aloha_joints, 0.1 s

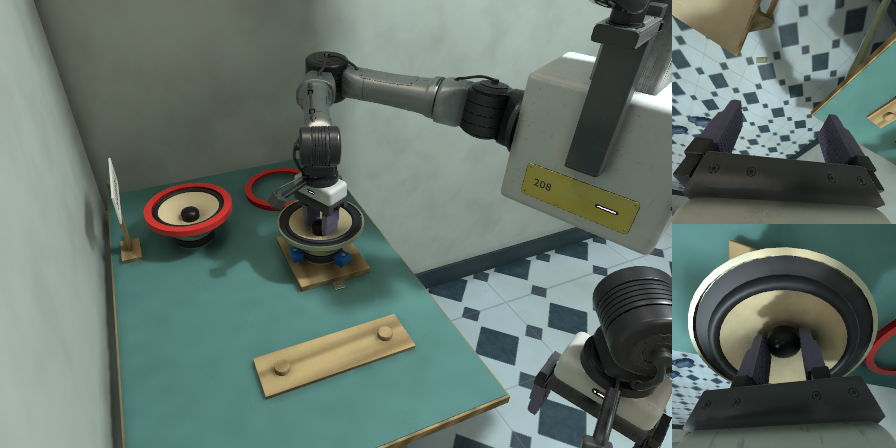R joints 98 75 -98 123 91 -89 45, 407 -369 93, 0 -1 -100, 5 -100 1, 38. L joints 99 39 -88 94 97 -97 56, 554 197 181, 0 0 -100, 0 -100 0, 94. Torso joints 163. Camera 965 202 688, -58 -55 -60, -69 72 0
[1.721, 0.681, -1.528, 1.642, 1.698, -1.700, 0.972, 1.00, 1.703, 1.312, -1.705, 2.149, 1.592, -1.551, 0.786, 0.40, 0.163]

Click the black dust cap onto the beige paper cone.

[1.721, 0.680, -1.527, 1.641, 1.698, -1.700, 0.972, 1.00, 1.704, 1.313, -1.703, 2.148, 1.594, -1.552, 0.784, 0.56, 0.163]
